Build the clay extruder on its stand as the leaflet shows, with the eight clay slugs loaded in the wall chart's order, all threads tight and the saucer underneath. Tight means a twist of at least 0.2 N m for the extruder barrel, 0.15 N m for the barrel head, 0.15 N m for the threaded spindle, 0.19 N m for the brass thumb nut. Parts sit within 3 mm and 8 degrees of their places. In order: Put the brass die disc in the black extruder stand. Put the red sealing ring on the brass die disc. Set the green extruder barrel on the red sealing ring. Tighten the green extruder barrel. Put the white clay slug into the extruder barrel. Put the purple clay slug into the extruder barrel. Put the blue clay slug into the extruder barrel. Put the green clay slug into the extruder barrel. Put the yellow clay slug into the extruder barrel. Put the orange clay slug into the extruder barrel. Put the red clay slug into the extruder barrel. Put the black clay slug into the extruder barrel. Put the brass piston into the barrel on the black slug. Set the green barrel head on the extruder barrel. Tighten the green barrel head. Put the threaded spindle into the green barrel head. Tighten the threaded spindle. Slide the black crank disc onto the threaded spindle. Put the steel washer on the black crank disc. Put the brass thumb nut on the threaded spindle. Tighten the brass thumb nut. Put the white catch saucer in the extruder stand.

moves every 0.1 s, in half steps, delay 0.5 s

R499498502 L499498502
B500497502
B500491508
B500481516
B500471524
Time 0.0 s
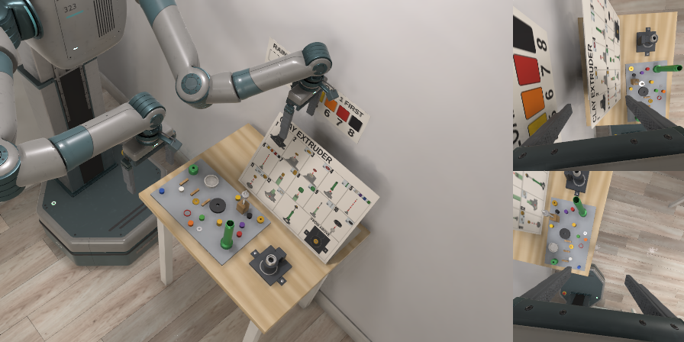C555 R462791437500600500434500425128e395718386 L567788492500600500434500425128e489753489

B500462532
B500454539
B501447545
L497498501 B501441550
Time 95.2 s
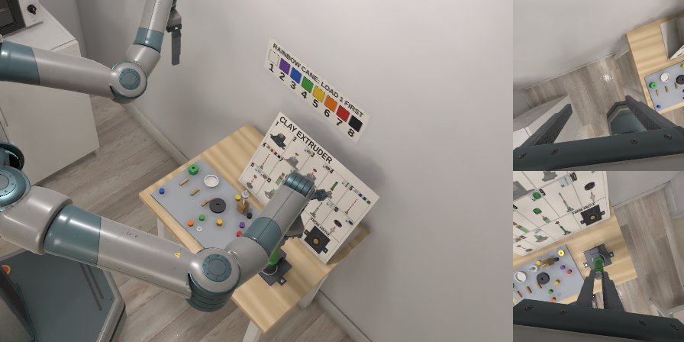C555 R555815406500600500522500402021e504731339 L460788562500600500552500414128e439753487

R487462516498494499500
R471462544500490500500
R452480572500486500500
R438514594500480500500
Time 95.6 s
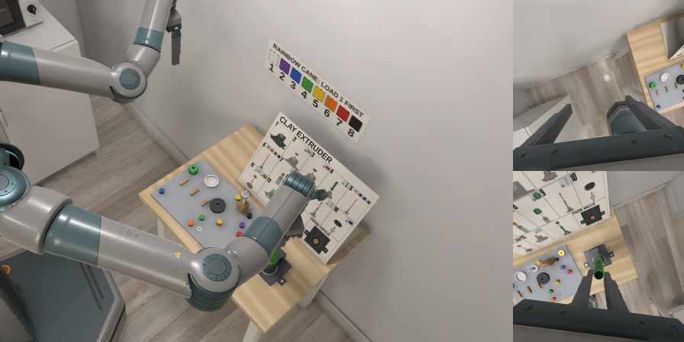C555 R555814406500600500522500402026e504731339 L460788562500600500552500414128e439753487

R434546603500476500500
R434578601500474500500
R437596596500472500500
R443610585500472500500
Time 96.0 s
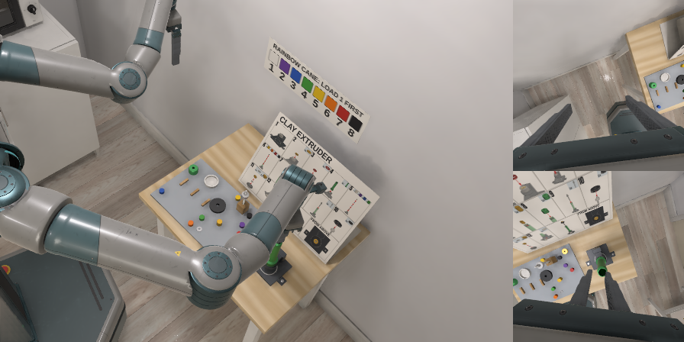C555 R552810411500600500526500403030e504730341 L460788562500600500552500414128e439753487

R450618575500472500500
R459622562501474498500
R467620551501478498500
R475608535501482498500
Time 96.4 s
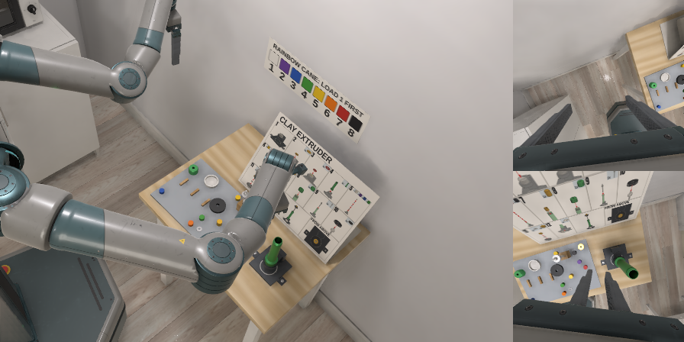C555 R542820427500600500539500408030e506735351 L460788562500600500552500414128e439753486

R482592522501486498500
R489568512
R495546506
R496526503
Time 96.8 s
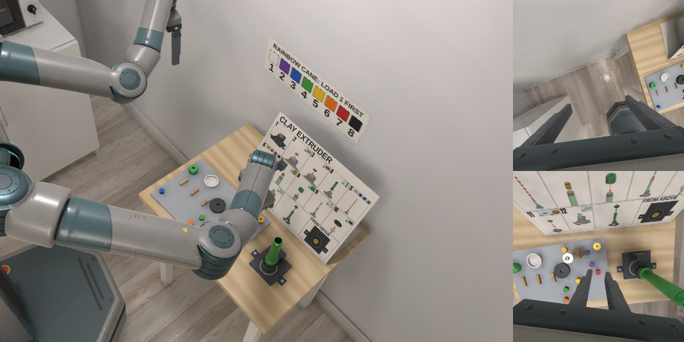C555 R535839438500600500552500414030e504746363 L460788562500600500552500414128e439753486

hold
hold
hold
hold
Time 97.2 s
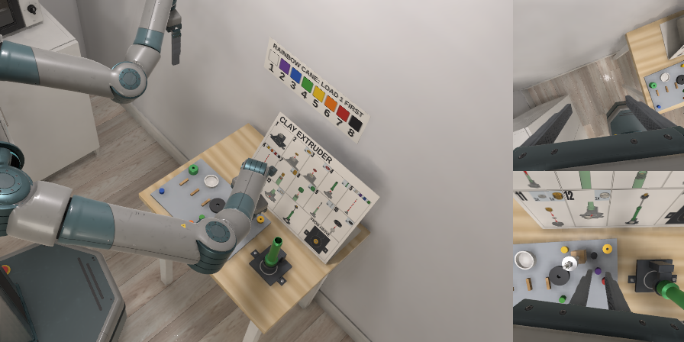C555 R533851441500600500557500418030e503752367 L460788562500600500552500414128e439753486

R496506498
R496516498
R496522498
R496522500
R497516501
R497510501
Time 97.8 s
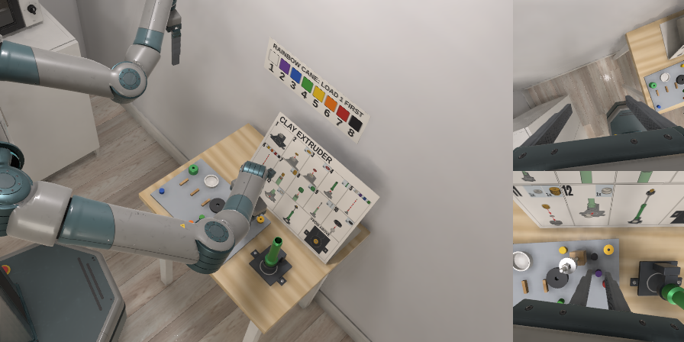C555 R533854441501600500557500418030e502754368 L460788562500600500552500414128e439753486

hold
R498500499500500500500
hold
R497498501500500500484
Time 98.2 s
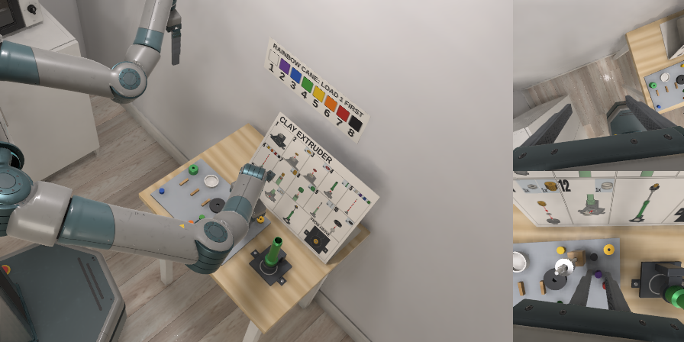C555 R533857441500600500557500418030e501756369 L460788562500600500552500414128e439753486

hold
hold
hold
hold
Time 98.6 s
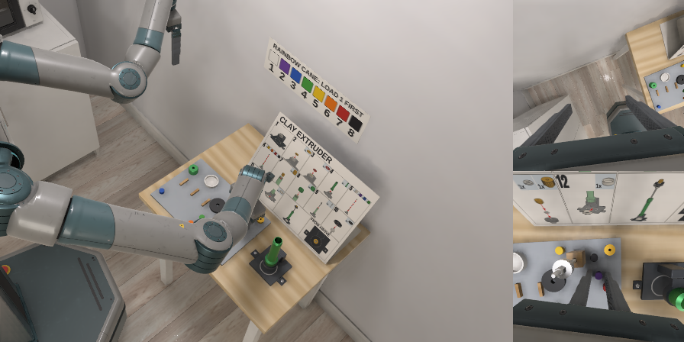C555 R533859441500600500557500418030e501756369 L460788562500600500552500414128e439753486

hold
R498478499
R498456499500502500500
R500424496500506500500e516456486
R502402492500510500500
R509384482499514502500
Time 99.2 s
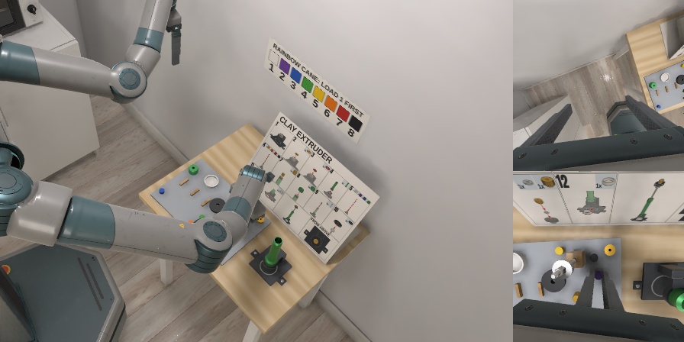C555 R533859441500600500557500418017e501756369 L460788562500600500552500414128e439753486

R515374474499518502500
R524370463499522502500
R531372453500524500500
R540380440500524500500
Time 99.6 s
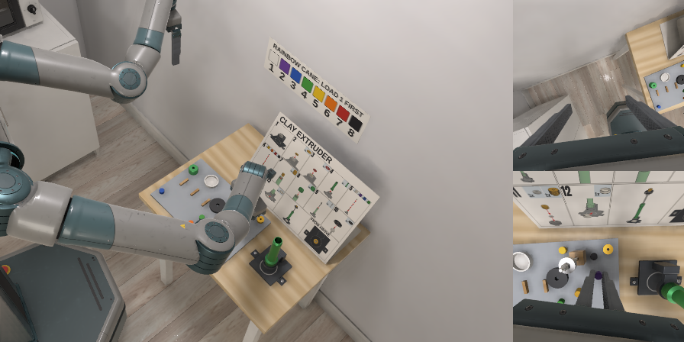C555 R533850441501600500555500416017e503751366 L460788562500600500552500414128e439753486

R546388432499524502500
R552400421499524502500
R557410415499524502500
R562428410500522500500
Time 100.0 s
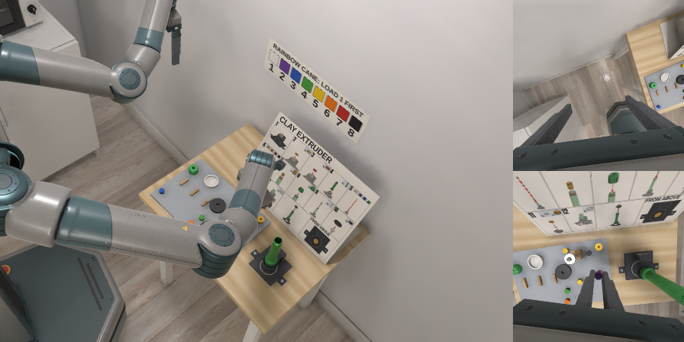C555 R537830435501600500545500411017e505740359 L460788562500600500552500414128e439753486

R562446410500520500500
R555470418498514499500
R546490432498510499500
R531506453498506499500
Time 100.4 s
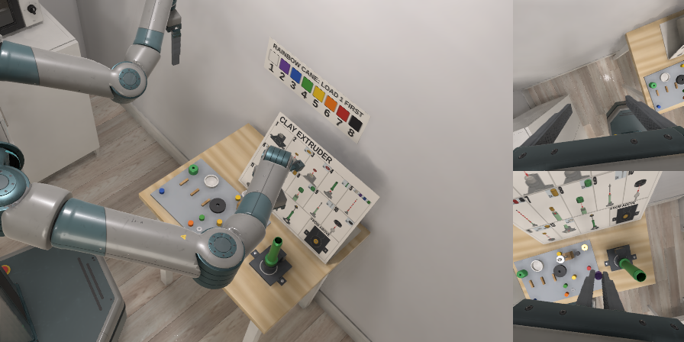C555 R545814424500600500533500406017e506732349 L460788562500600500552500414128e439753486

R516514472
R506512488
hold
hold
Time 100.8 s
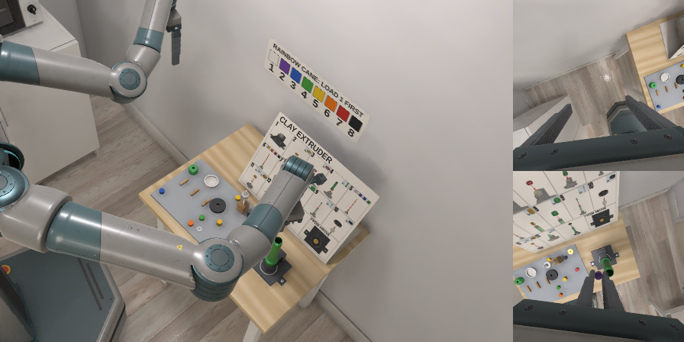C555 R554808412500600500525500403017e505729343 L460788562500600500552500414128e439753486

hold
hold
R496498500
R491500500
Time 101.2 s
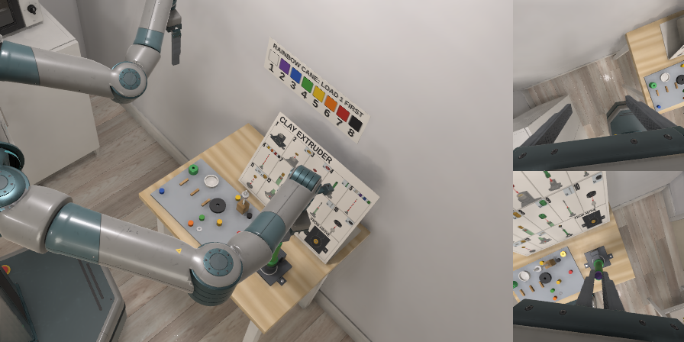C555 R558810407500600500523500403017e504730341 L460788562500600500552500414128e439753487

R487502498
R486502497
R484504496
R486504497
R487506498
R491506500
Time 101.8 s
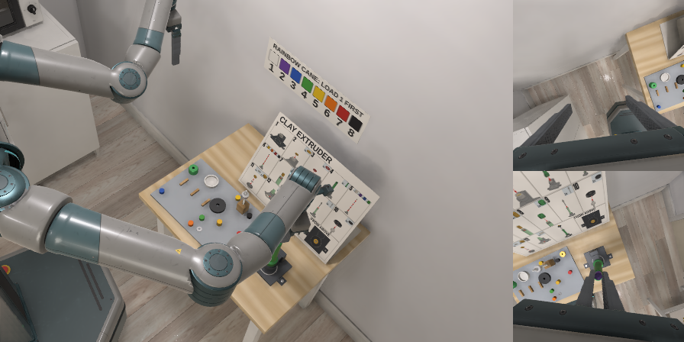C555 R557810407500600500523500403017e504730340 L460788562500600500552500414128e439753486

R493508501
R495510502
R495510502
R496512500
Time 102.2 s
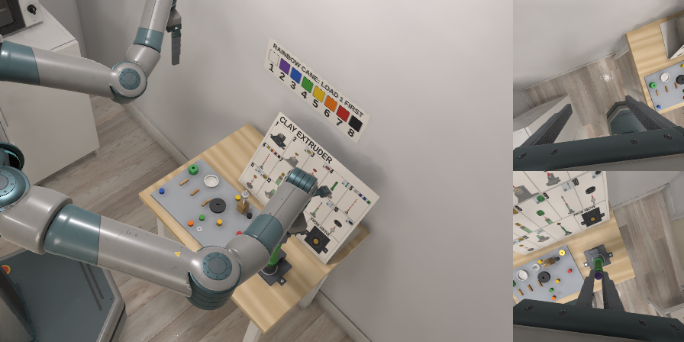C555 R555811406500600500523500403017e504730339 L460788562500600500552500414128e439753486

R497508501
R497504501
R497500501
hold
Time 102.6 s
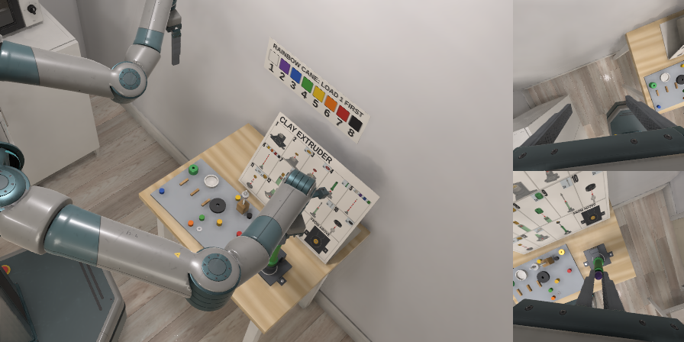C555 R555813406500600500523500403017e504731339 L460788562500600500552500414128e439753487

hold
hold
R497496501501500498510
R497496501501500498509
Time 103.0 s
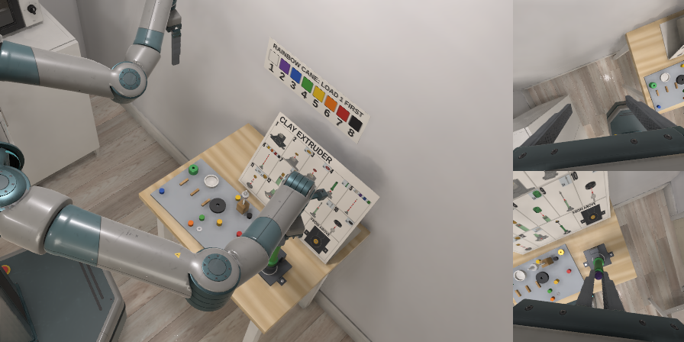C555 R555815406500600500523500403017e504732339 L460788562500600500552500414128e439753487

hold
R497498501500500500500
hold
hold
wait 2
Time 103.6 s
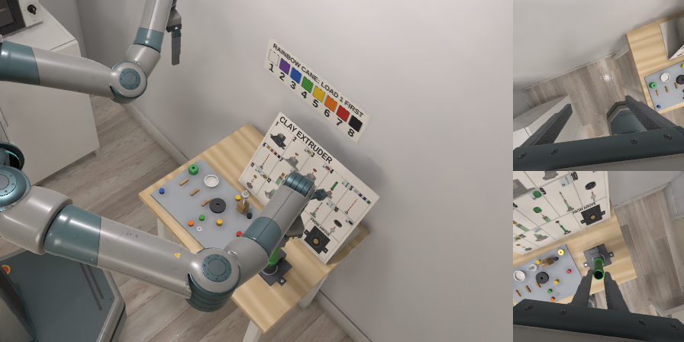C555 R555815406500600500523500403026e504732339 L460788562500600500552500414128e439753487

R496496500
R496496500500500500504
R495484502
R490468506
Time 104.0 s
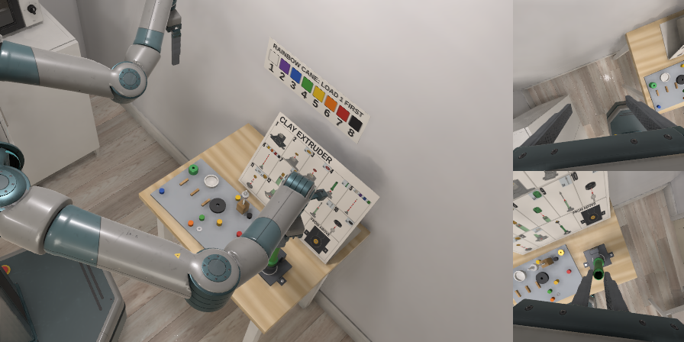C555 R555815406500600500523500403026e504732339 L460788562500600500552500414128e439753487

R473450518
R449442534
R422446552
R401460566e507484517
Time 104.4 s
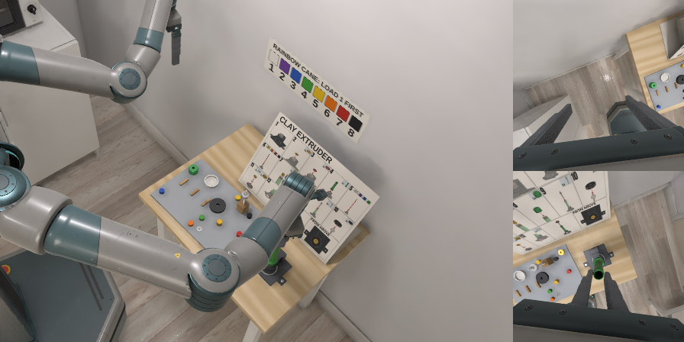C555 R555815406500600500523500403030e504732339 L460788562500600500552500414128e439753487

R389478576e509490527
R382494581
R379506582500502500500
R379514582
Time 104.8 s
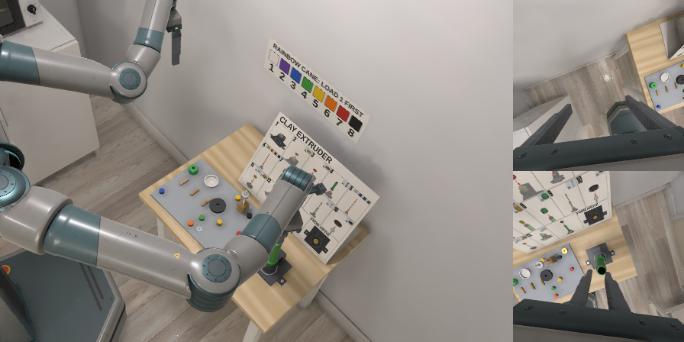C555 R550808409500600500523500403030e504729338 L460788562500600500552500414128e439753487

R380522580
R382528581
R383534579
R384540577
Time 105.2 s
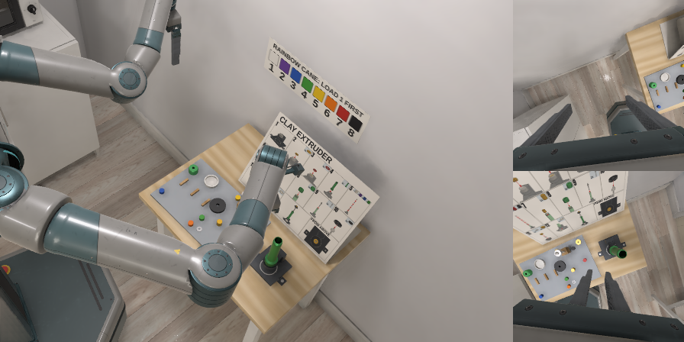C555 R536804419501600500523500403030e504727340 L460788562500600500552500414128e439753487

R386544578
R386550577
R388554577
R390560574
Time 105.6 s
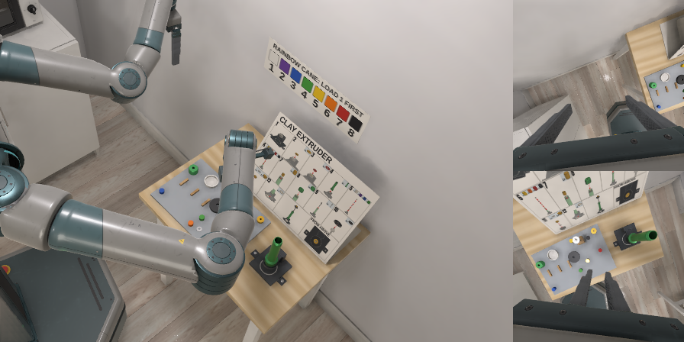C555 R515808433501600500522500402030e506731351 L460788562500600500552500414128e439753486

R393566573e486550596
R396572570500502500500
R400578568
R404586563
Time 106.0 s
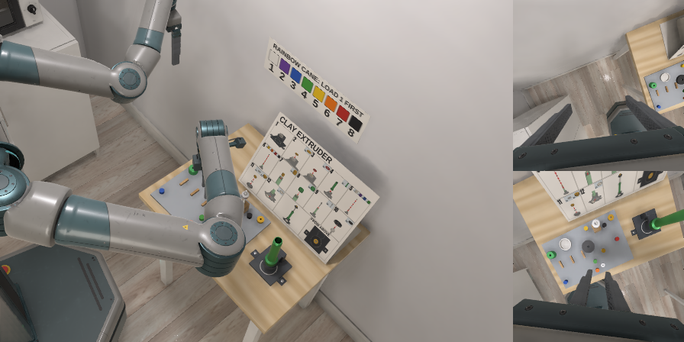C555 R497816446501600500522500402030e506738364 L460788562500600500552500414128e439753486

R414592557502500501500
R428598548
R445594537
R462586526
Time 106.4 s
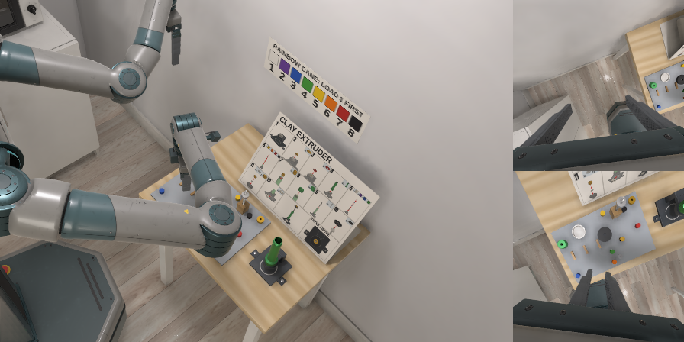C555 R483825456501600500522499402030e505744375 L460788562500600500552500414128e439753486

R477568513
R486550506
R493532501
hold
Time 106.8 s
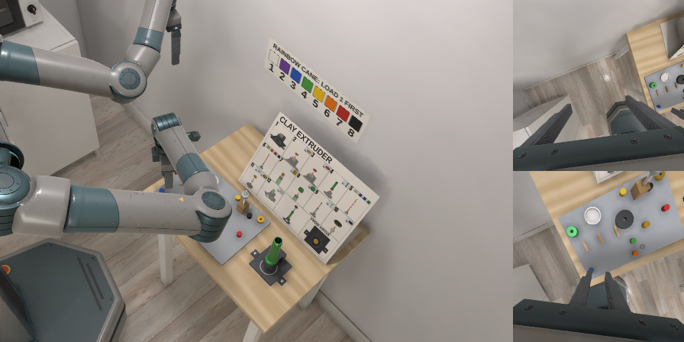C555 R469839465500600499521499402030e499755388 L460788562500600500552500414128e439753486

hold
hold
hold
hold
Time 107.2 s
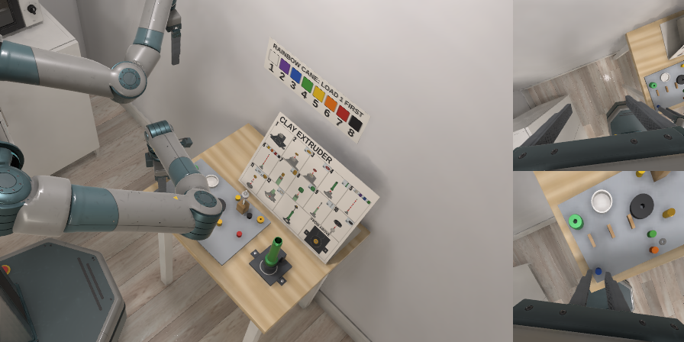C555 R464852468500600500521500402030e495763392 L460788562500600500552500414128e439753486

hold
R501498498
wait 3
R498500499
R499508497
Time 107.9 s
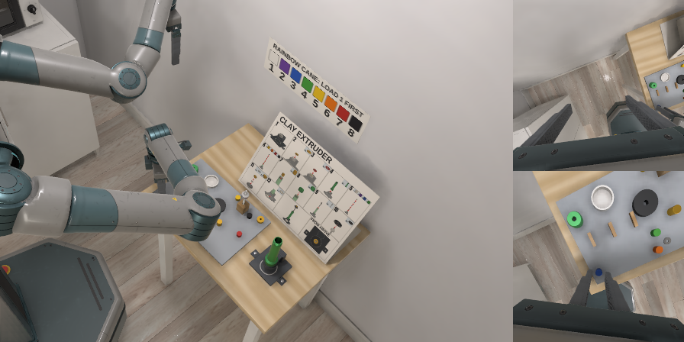C555 R464854468500600500521500402030e494764392 L460788562500600500552500414128e439753486

R501516498
R501522498
R498520499
R498516499
R498510499
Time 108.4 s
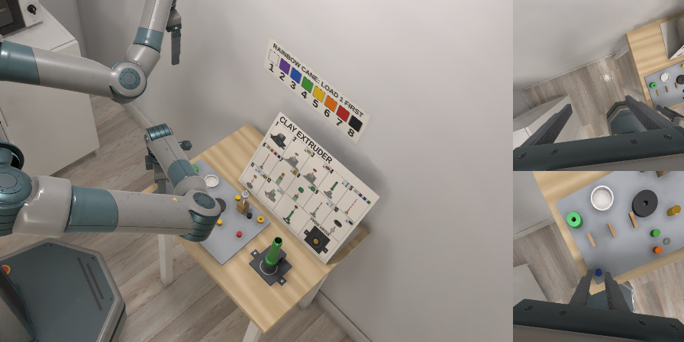C555 R464854468500600500521500402030e494764392 L460788562500600500552500414128e439753486

R498506499
hold
hold
hold
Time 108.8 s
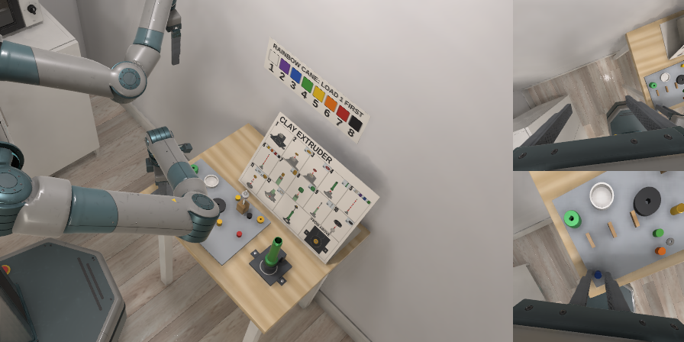C555 R465858468500600500521500402030e493766392 L460788562500600500552500414128e439753486

R497498501500500500484
hold
hold
hold
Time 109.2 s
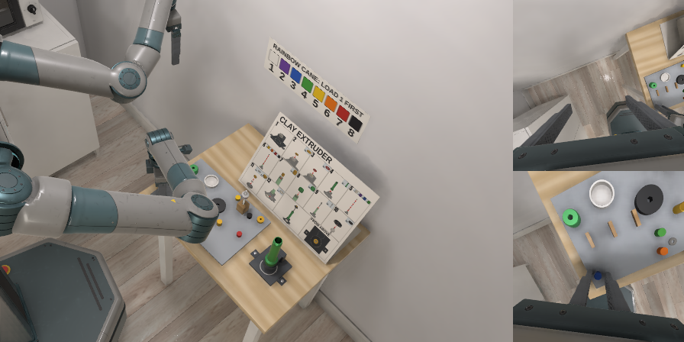C555 R465859468500600500521500402030e493766392 L460788562500600500552500414128e439753486

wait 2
R499478497
R502454496
R508420493
R518398487
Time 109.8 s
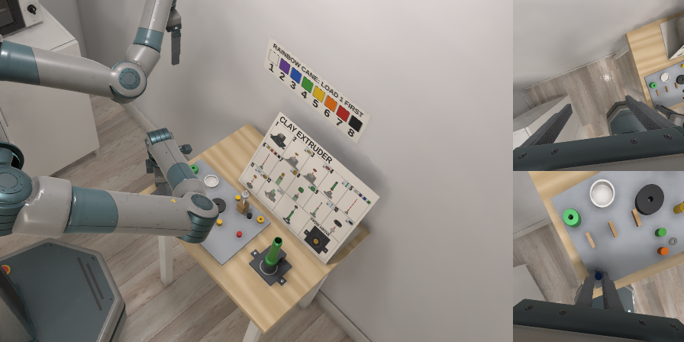C555 R464859468500600500521500402017e493766392 L460788562500600500552500414128e439753486

R532380476
R547374466
R564376454
R578384445
R588394437
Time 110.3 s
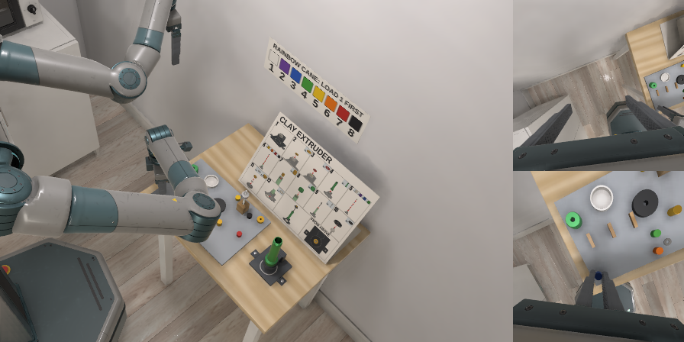C555 R465853468500600500521500402017e495763392 L460788562500600500552500414128e439753486

R596404432
R602414429
R605422426
R611430424
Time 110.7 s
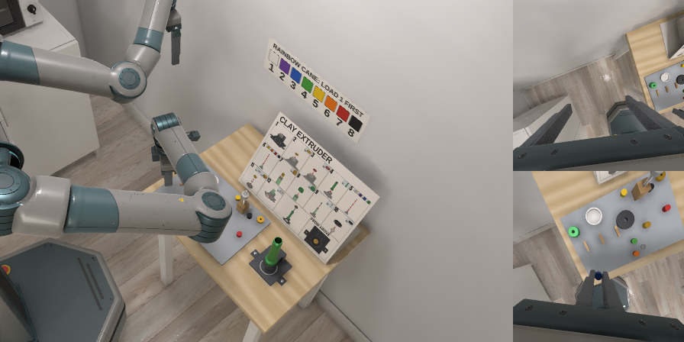C555 R473832463500600501521501402017e503749382 L460788562500600500552500414128e439753486

R614436423
R615444420498498499500
R617450421
R619458417
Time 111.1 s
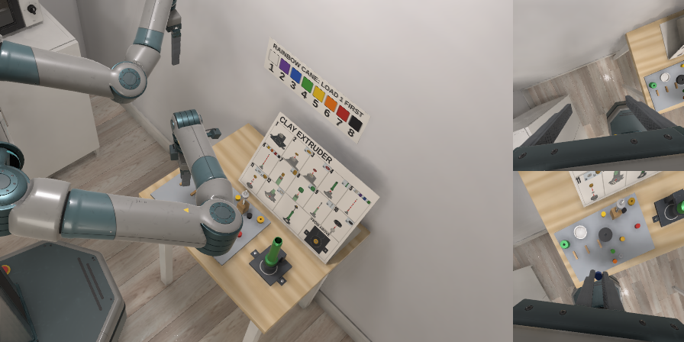C555 R489817452500600500521500402017e506738367 L460788562500600500552500414128e439753486

R619464417
R620470415
R622476416
R624484415
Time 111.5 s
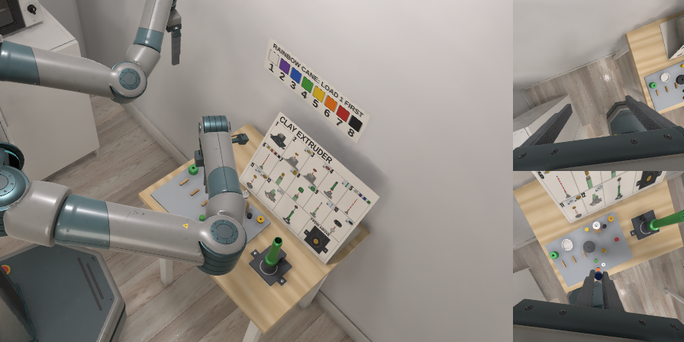C555 R507808440500600500522500402017e507731354 L460788562500600500552500414128e439753486

R622494416
R615506420e497496487
R605518426e498500495
R587530439
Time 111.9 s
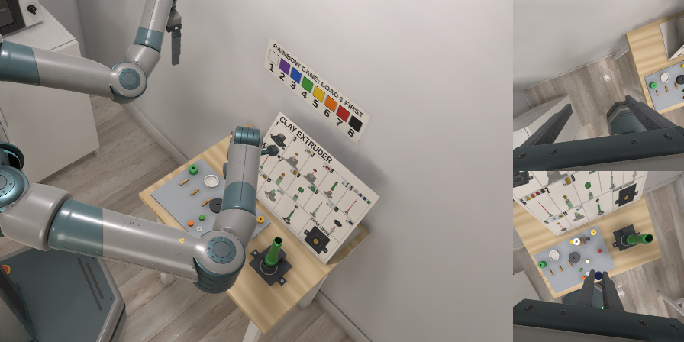C555 R527802427499600500522500402017e505727344 L460788562500600500552500414128e439753486

R566540455
R540540471
R521534486
R507522495
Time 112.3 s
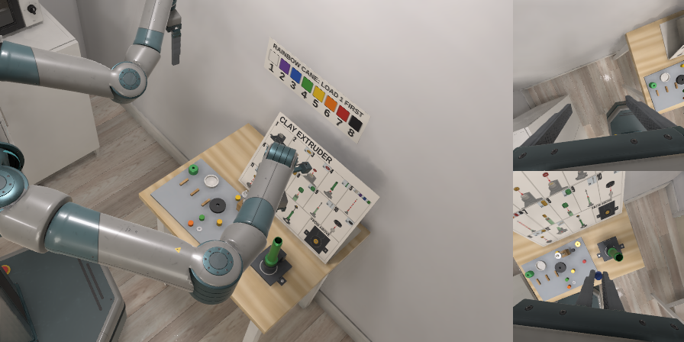C555 R546802414499600500522500402017e505726340 L460788562500600500552500414128e439753487

hold
hold
hold
hold
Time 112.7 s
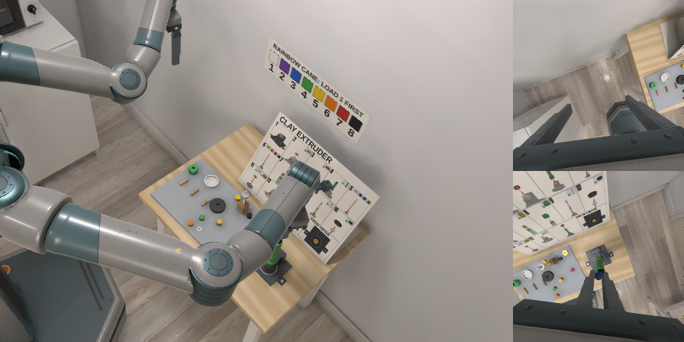C555 R557808407500600500522500402017e505729340 L460788562500600500552500414128e439753487

hold
hold
hold
hold
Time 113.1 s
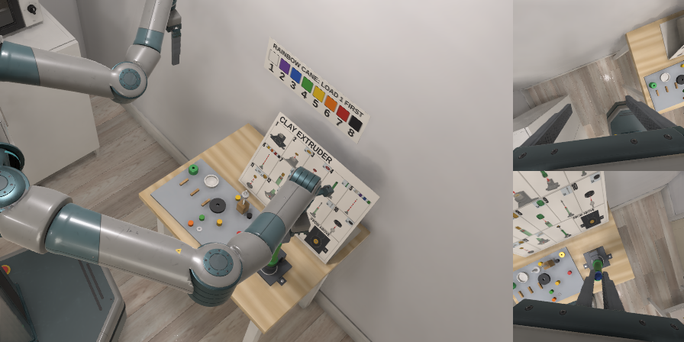C555 R558810407500600500522500402017e504729341 L460788562500600500552500414128e439753487

hold
R495496502
R491498500
R487500500
R486502497
R485502499
R486504497
R487504500
R489506499
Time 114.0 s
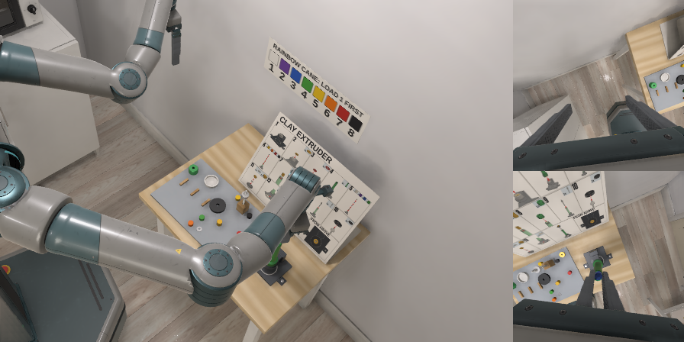C555 R557810407500600500522500402017e504729341 L460788562500600500552500414128e439753487

R493506501
R496508500
R496510500
R496512500
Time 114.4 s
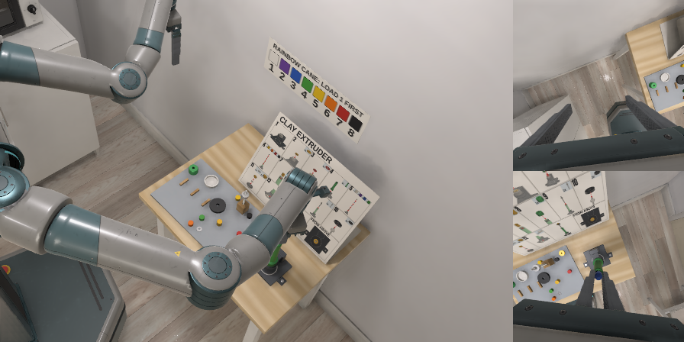C555 R555812406500600500522500402017e504730339 L460788562500600500552500414128e439753487

R496510500
R497506501
hold
hold
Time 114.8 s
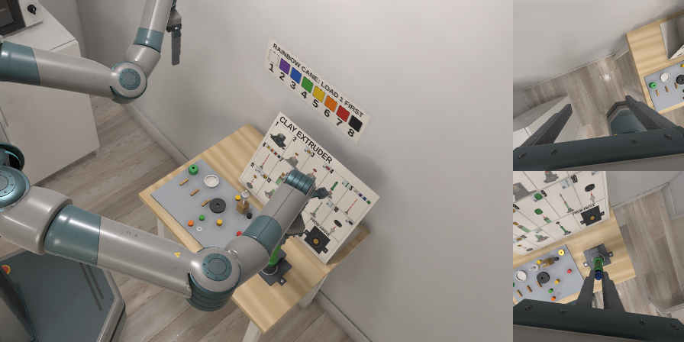C555 R555813406500600500522500402017e504731339 L460788562500600500552500414128e439753487

hold
R496498500500500500510
R496498500500500500509
hold
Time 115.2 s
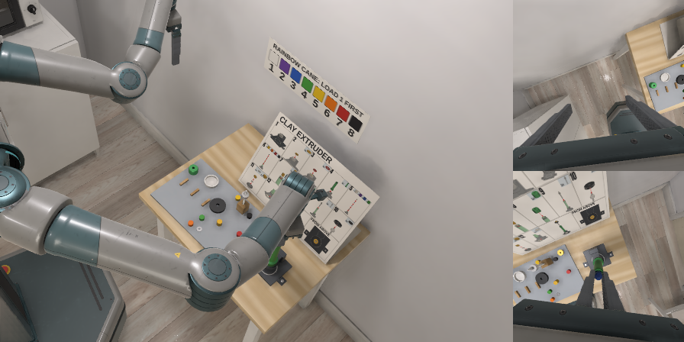C555 R555815406500600500522500402017e504731339 L460788562500600500552500414128e439753487

R497496501
hold
hold
hold
R490480506500500500504
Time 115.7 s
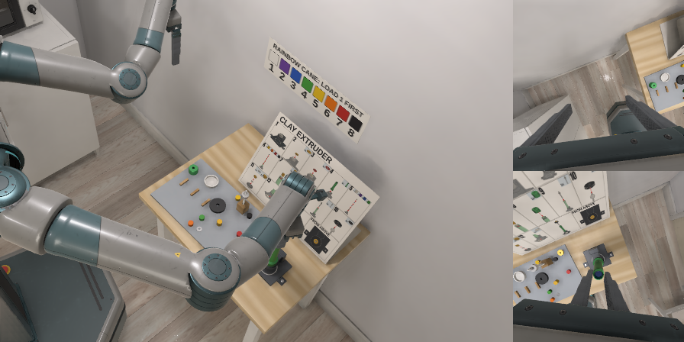C555 R555815406500600500522500402026e504731339 L460788562500600500552500414128e439753487

R479466514
R454460533
R428470548
R405490566
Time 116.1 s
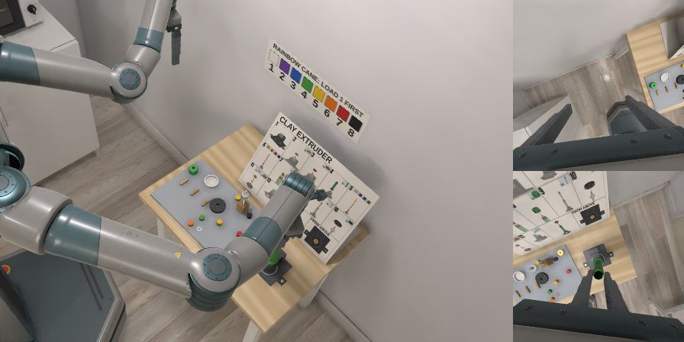C555 R555815406500600500522500402026e504731339 L460788562500600500552500414128e439753487

R394510576
R387530579
R386544581
R388556577
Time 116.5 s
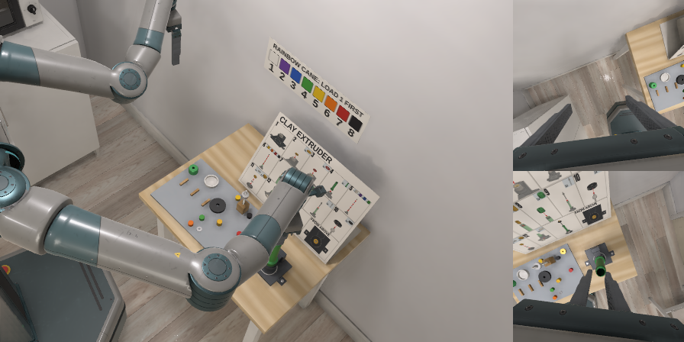C555 R551811409500600500522500402030e504730339 L460788562500600500552500414128e439753487

R391564577
R395572574502502501500e503544560
R398580571
R404588568
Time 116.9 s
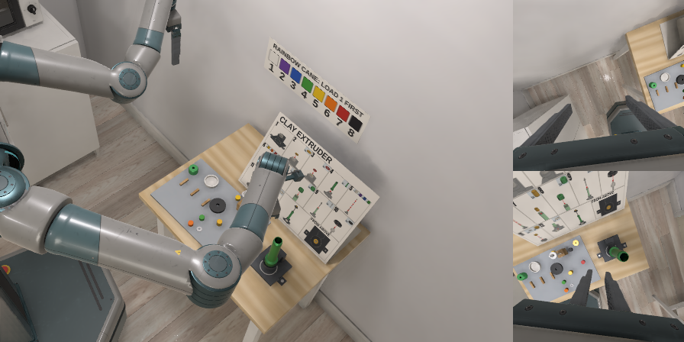C555 R535813420500600500522499402030e505732342 L460788562500600500552500414128e439753487

R410596562
R421600554
R435602543
R452594532
